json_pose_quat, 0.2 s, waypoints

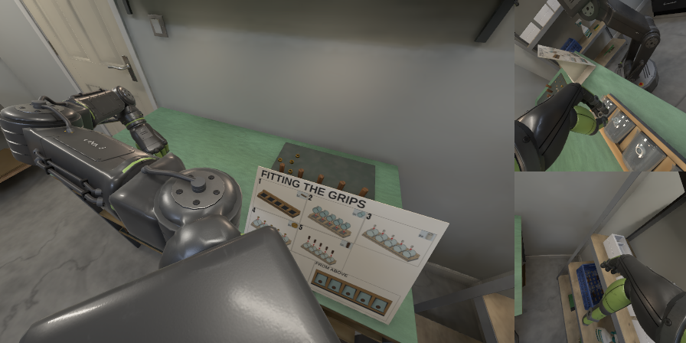R 505 -189 505, 0 0 -100, 100 0 0, 96, tips 15 -12 123, 21 106 124, 4 106 125, -13 107 122, -28 104 102. L -72 641 158, 1 0 -100, -41 91 -1, 3, tips 15 -37 124, 24 -53 126, 5 -57 125, -10 -42 57, -22 -42 52. Base. Head 66 46. Camera 52 76 613, 28 63 -72, 91 -41 0
{"right": {"position": [0.505, -0.189, 0.505], "rotation": [0.000, -0.707, -0.707, 0.001], "gripper": 0.096, "thumb": [0.015, -0.012, 0.123], "index": [0.021, 0.106, 0.124], "middle": [0.004, 0.106, 0.125], "ring": [-0.013, 0.107, 0.122], "little": [-0.028, 0.104, 0.102]}, "left": {"position": [-0.072, 0.641, 0.158], "rotation": [0.004, -0.212, 0.977, -0.003], "gripper": 0.003, "thumb": [0.015, -0.037, 0.124], "index": [0.024, -0.053, 0.126], "middle": [0.005, -0.057, 0.125], "ring": [-0.010, -0.042, 0.057], "little": [-0.022, -0.042, 0.052]}, "base": [0.000, 0.000, 0.000], "head": [1.152, 0.804]}

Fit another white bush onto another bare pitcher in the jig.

{"left": {"position": [-0.071, 0.640, 0.158], "gripper": 0.000, "thumb": [0.015, -0.044, 0.122], "index": [0.023, -0.050, 0.125], "middle": [0.005, -0.052, 0.124], "ring": [-0.010, -0.042, 0.058], "little": [-0.021, -0.041, 0.052]}, "head": [1.150, 0.803]}
